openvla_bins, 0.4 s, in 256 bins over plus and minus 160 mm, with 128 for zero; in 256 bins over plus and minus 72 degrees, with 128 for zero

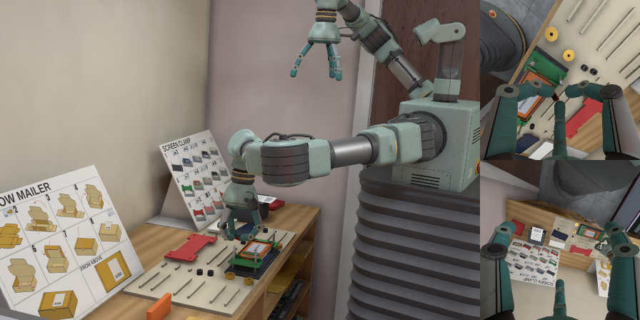R 240 -253 1619, -5 98 20, -53 14 -83, 142, tips 0 -82 147, 71 41 147, -71 41 147. L -12 203 1406, -12 98 14, -66 3 -75, 21, tips 0 18 133, 16 -9 133, -16 -10 133. Base. Camera 577, 6 -98 -20

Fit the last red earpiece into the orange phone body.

128 128 128 128 128 128 255 128 128 128 128 128 128 128 128 128 146 151 136 129 100 123 10 128 128 128 128 128 127 128 128 128 128 128 128
